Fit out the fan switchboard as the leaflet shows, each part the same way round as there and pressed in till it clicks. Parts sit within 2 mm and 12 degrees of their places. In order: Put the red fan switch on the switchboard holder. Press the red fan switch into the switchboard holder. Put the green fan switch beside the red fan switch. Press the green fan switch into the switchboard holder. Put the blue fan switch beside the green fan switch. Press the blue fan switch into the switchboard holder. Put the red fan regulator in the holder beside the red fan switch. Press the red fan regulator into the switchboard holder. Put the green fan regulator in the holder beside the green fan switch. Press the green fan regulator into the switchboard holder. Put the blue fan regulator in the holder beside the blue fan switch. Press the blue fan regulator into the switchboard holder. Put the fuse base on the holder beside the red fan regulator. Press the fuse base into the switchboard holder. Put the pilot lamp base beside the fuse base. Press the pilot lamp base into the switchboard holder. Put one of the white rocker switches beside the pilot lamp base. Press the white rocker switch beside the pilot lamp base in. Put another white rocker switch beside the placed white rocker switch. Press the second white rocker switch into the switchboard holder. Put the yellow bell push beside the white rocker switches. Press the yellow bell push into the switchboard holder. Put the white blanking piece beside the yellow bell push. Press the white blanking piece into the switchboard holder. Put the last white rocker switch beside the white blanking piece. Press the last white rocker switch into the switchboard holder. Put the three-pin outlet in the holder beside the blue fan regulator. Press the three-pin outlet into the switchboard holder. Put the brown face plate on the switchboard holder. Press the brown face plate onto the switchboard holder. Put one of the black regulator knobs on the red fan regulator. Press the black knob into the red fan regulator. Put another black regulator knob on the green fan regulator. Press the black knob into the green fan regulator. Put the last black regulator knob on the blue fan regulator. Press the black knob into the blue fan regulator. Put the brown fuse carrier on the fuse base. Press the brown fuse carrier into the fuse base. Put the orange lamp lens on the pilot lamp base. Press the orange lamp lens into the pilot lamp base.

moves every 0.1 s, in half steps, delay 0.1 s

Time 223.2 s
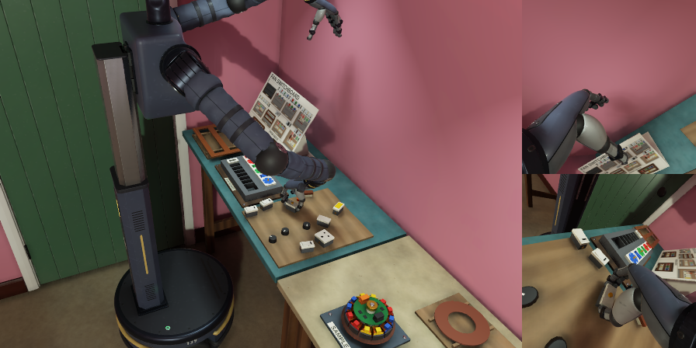C534 R541752568500600500425500566036t515523623i524574625m506574625r490540563l479539557e516663507 L564618638500600500408500460096t515512623i521394624m504394625r487393622l472396602e487601679

R498446501t504537486i498480495m499481494r500500497l500500498
R485442516499492503500t504533489i498482496m499483495r500501497l500501498
R461448544498476505500t503528491i498485497m499486495l501501498
R440460571497462508500t503525493i498487497m499487496r500501498l500501498e528502542
